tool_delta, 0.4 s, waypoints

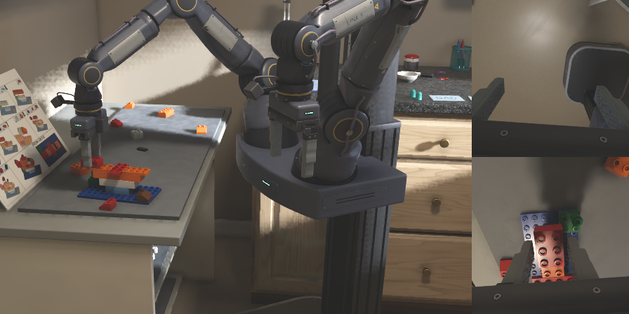R -362 530 1426, 0 100 0, 23 0 97, 40. L 108 391 1055, 0 100 0, -41 0 91, 110. Base. Camera 632, 0 34 94, 100 -1 0

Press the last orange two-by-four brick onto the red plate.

R500500470501500500503 L500500500500500500500 B500500500
